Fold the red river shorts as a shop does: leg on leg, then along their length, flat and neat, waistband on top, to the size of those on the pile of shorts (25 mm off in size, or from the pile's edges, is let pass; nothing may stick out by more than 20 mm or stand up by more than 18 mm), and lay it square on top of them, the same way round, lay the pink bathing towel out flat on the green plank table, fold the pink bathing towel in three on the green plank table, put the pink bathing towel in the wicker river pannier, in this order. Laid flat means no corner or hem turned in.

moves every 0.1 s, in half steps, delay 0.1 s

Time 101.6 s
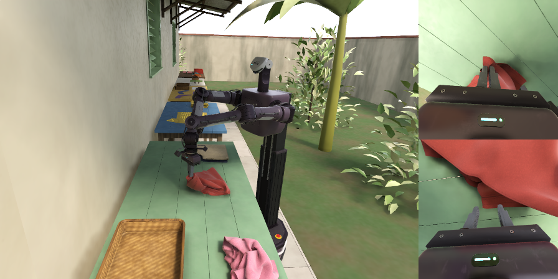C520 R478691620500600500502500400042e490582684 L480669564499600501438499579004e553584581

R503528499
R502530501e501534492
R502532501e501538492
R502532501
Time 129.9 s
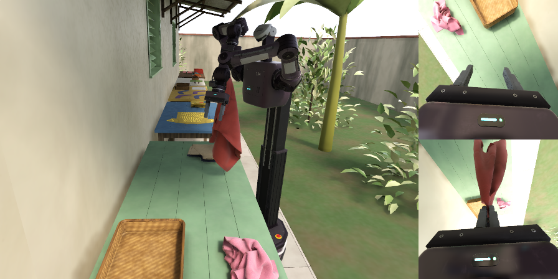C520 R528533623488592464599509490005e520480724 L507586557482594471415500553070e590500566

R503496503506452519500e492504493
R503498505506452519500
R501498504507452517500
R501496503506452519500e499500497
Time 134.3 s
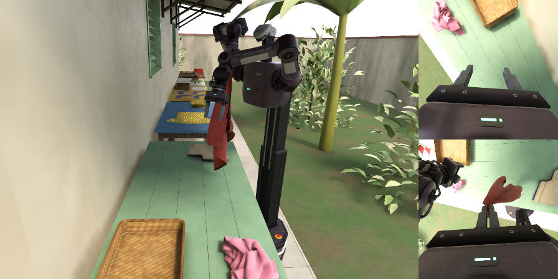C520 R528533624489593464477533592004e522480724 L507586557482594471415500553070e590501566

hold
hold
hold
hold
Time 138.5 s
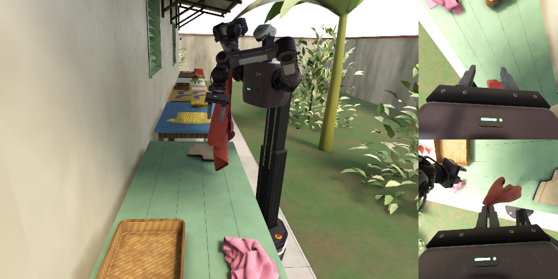C520 R528533624489593464477533592004e522480724 L510589562493599491412499548057e589503565

L522512530526494485500
L522512530526492485496
L521512532526492485500
L520512534528494486500
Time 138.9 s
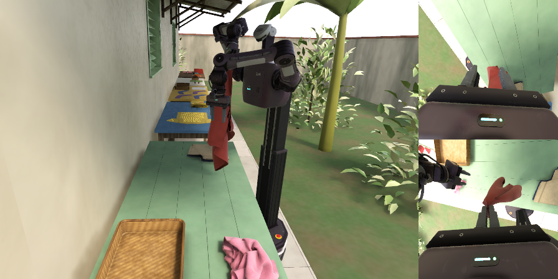C520 R528533624488593464477533592004e522480724 L515592568505599511410499543050e586507564

L520512534527494488500
L522512535527494490496
L523514539528496490500e490514497
L524514542529496488500e489510501
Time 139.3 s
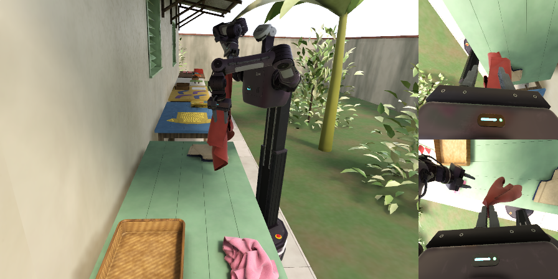C520 R528533624489593464477533592004e522480724 L519595575513594532408500539046e584511562

L524514543529494488500e491518495
L523516545529494488496
L525516546528496490500
L524516548528496490500
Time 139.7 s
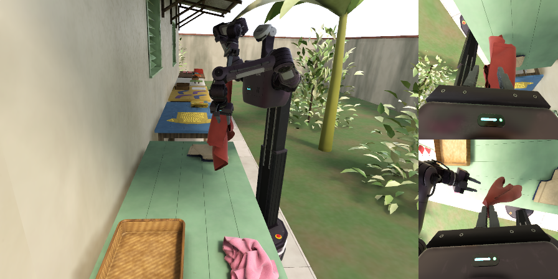C520 R528533624488593464477533592004e522480724 L524598584519583553406499535042e584515560

L523516545527494490500
L522514543524496491500
L517510533517498493500
L511506525512498495497
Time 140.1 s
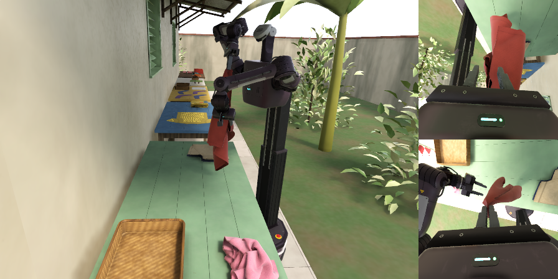C520 R528533623489593464477533592004e522480724 L528602593523569569405499532042e586523556

L506502515
hold
hold
hold
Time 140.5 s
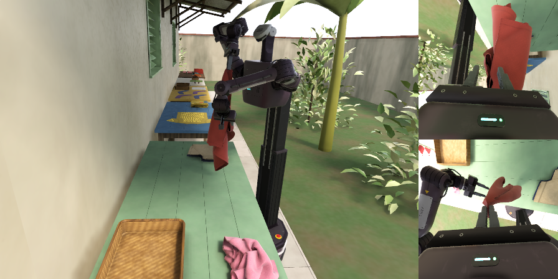C520 R528533623489593464477533592004e522480724 L529603596524564573405500531039e586526555

hold
hold
hold
hold
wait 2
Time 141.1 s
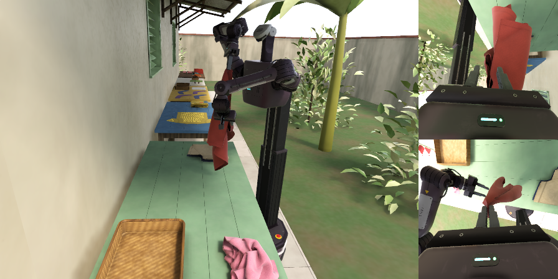C520 R528533623489593464477533592004e522480724 L529603596524564573405500531039e586526555

hold
L507500504
L513502506
L518502508
L522502509
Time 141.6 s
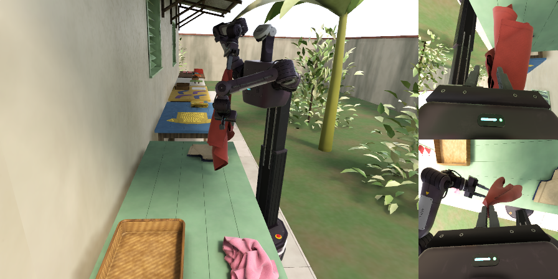C520 R528533624489593464477533592004e522480724 L531603596524564573405500531039e587526554

L523506512
L520508515
L518508516
L515510518
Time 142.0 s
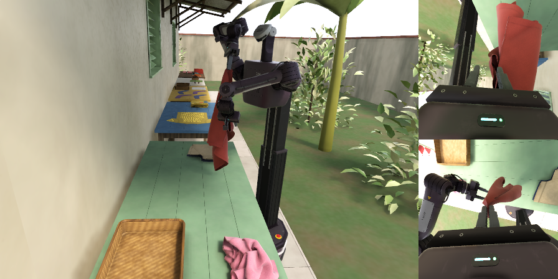C520 R528533623488593464477533592004e522480724 L535605599524564573405500531039e592528552

L512514523
L509516524
L509514524
L505510523
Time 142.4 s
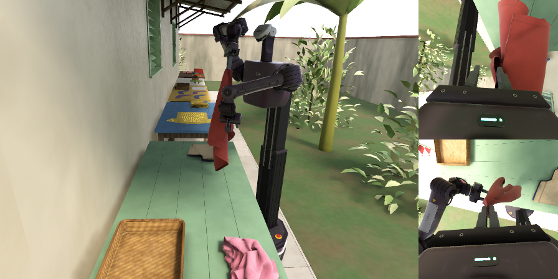C520 R528533623489593464477533592004e522480724 L538608603524564573405500531039e594531550

L493508521
L484504516
L486504517
L494506519
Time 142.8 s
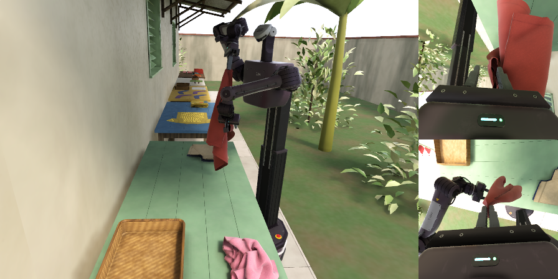C520 R528533623488593464477533592004e522480724 L536610606524564573405500531039e592533551

L502510520
L506512521
L508514521
L508514520
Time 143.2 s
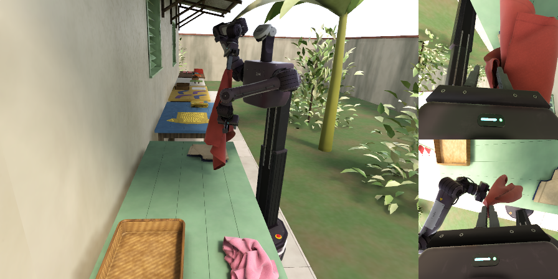C520 R528533624489593464477533592004e522480724 L536613610524564573405500531039e591535551

L508514515
L507510511
L504504508
hold
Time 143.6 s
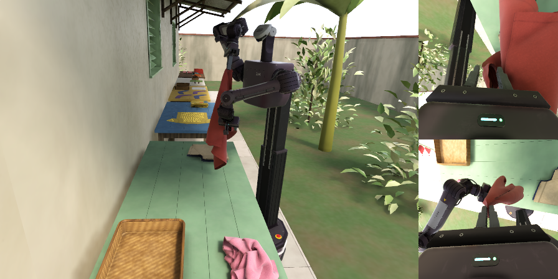C520 R528533624489593464477533592004e522480724 L537616613524564573405500531039e591538550

hold
hold
L503498503500500500493
hold
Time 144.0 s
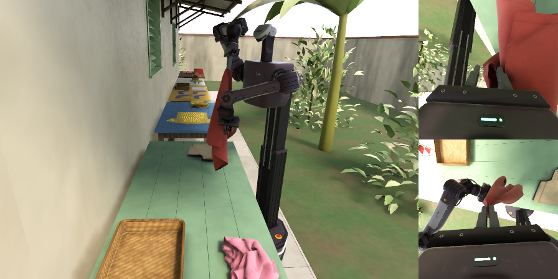C520 R528533623489593464477533592004e522480724 L537616613524564573405500531039e591538550

L501498503
hold
hold
hold
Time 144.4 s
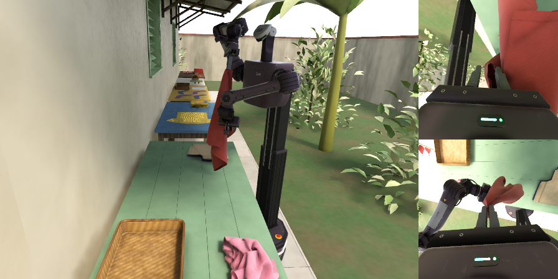C520 R528533623489593464477533592004e522480724 L537616613524564573405500531032e592538550

L501500503500500500492
hold
hold
L501498504500500500492
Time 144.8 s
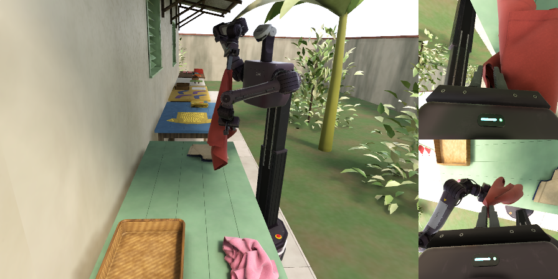C520 R528533623489593464477533592004e522480724 L537616613524564573405500531024e591538550

hold
hold
L499498502498500499493
hold
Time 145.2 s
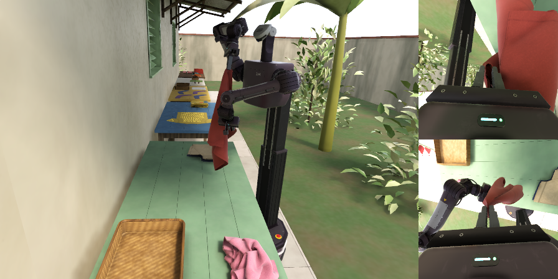C520 R528533623489593464477533592004e522480724 L537616613524564573405500531010e591538550

hold
L501500504500500500497
hold
L501498503500500500507
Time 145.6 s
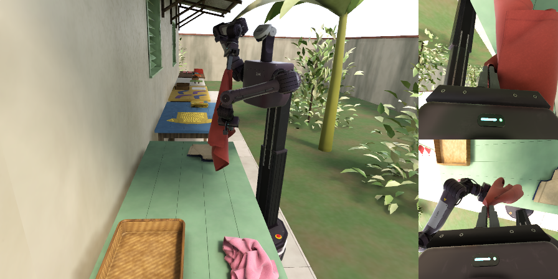C520 R528533624489593464477533592004e522480724 L536616613524564573405500531002e591538550

hold
hold
hold
hold
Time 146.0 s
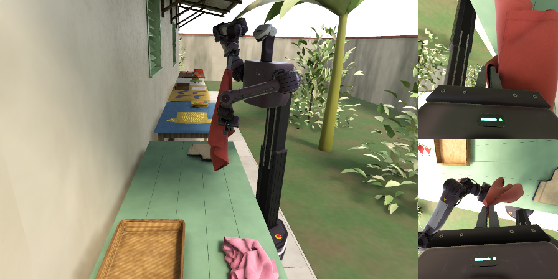C520 R528533623489593464477533592004e522480724 L536616613524564573405500531008e591538550

hold
hold
hold
hold
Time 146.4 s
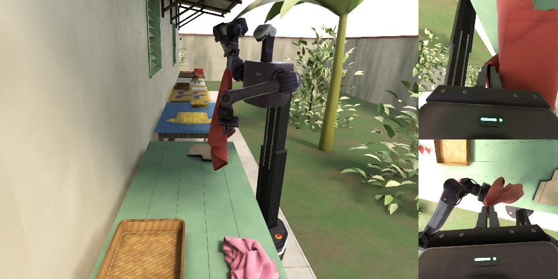C520 R528533623489593464477533592004e522480724 L536616613524564573405500531008e591538550

hold
hold
hold
hold
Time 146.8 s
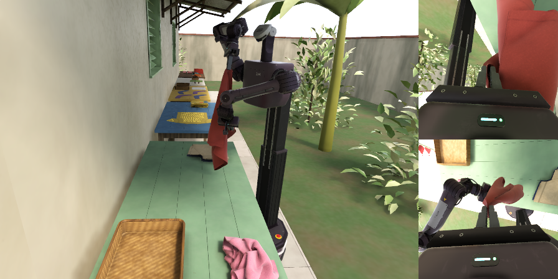C520 R528533623489593464477533592004e522480724 L536616613524564573405500531008e591538550

hold
hold
hold
hold
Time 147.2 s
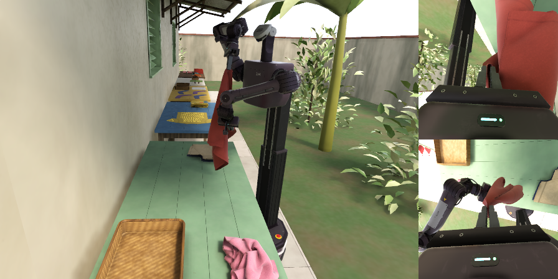C520 R528533623489593464477533592004e522480724 L536616613524564573405500531008e591538550

hold
hold
hold
hold
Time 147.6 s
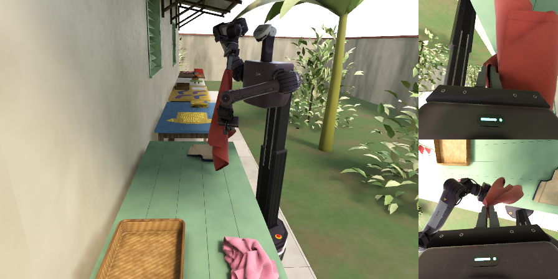C520 R528533623489593464477533592004e522480724 L536616613524564573405500531008e591538550

hold
hold
hold
hold
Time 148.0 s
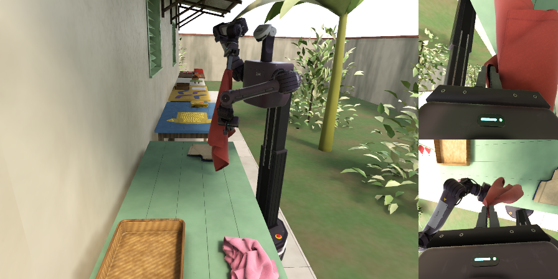C520 R528533623489593464477533592004e522480724 L536616613524564573405500531008e591538550

hold
hold
hold
hold
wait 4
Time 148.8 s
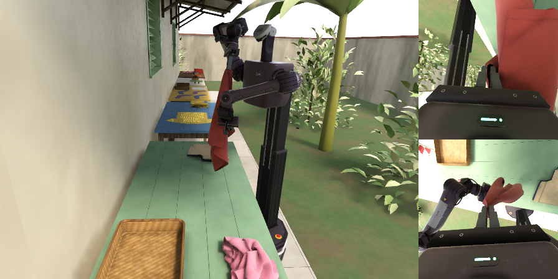C520 R528533623489593464477533592004e522480724 L536616613524564573405500531008e591538550

hold
hold
hold
hold
